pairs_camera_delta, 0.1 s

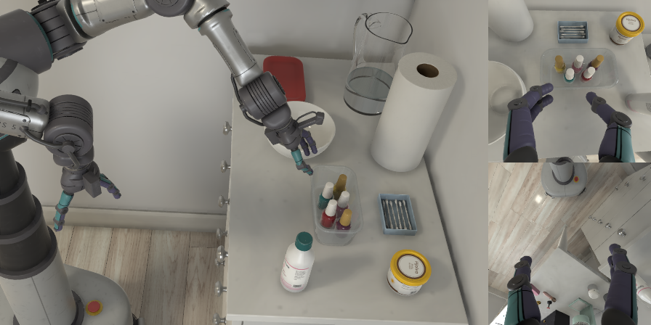R -236 68 866, -7 67 74, 71 -49 50, 83, tips 0 -50 96, 8 49 97, -8 49 97. L 119 -4 1048, 51 61 60, -11 74 -66, 37, tips 0 24 96, 8 -24 97, -8 -24 96. Camera 899, 7 -67 -74

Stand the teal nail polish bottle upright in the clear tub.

R: position x=+0 y=+0 z=+0 | L: position x=-20 y=-17 z=-15 rotation rx=+0.0 ry=-0.1 rz=+0.1 grip=+1 thumb thumb_x=+0 thumb_y=+0 thumb_z=+0 index index_x=+0 index_y=+0 index_z=+0 middle middle_x=+0 middle_y=-1 middle_z=+0
